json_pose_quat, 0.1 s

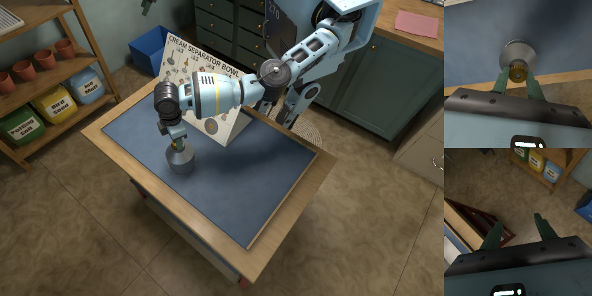R 577 -440 215, 56 -7 -83, -12 -99 0, 66. L 622 340 160, 0 0 -100, -15 99 0, 35. Base. Camera 655 889 903, -19 -53 -83, -94 34 0
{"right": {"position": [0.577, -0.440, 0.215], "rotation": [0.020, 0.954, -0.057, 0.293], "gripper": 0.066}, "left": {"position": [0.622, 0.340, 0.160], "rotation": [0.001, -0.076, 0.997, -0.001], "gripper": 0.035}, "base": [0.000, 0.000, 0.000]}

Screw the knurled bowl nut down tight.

{"left": {"position": [0.623, 0.340, 0.160], "rotation": [0.001, -0.068, 0.998, -0.001], "gripper": 0.000}}
